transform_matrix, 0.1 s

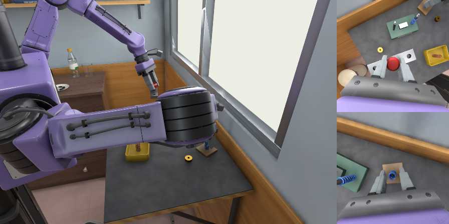R 597 -155 48, 37 6 -93, 18 -98 0, 36. L 532 181 187, 22 -30 -93, -82 -58 0, 33. Base. Camera 143 -639 558, 43 75 -50, 86 -50 -2
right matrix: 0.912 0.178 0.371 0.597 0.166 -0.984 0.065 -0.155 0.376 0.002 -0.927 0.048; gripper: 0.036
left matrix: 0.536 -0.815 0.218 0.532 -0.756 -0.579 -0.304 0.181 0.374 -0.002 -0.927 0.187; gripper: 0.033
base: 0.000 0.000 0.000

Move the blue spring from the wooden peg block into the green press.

right matrix: 0.911 0.178 0.372 0.597 0.166 -0.984 0.065 -0.155 0.378 0.002 -0.926 0.045
left matrix: 0.536 -0.816 0.218 0.532 -0.757 -0.579 -0.305 0.181 0.375 -0.002 -0.927 0.187; gripper: 0.022
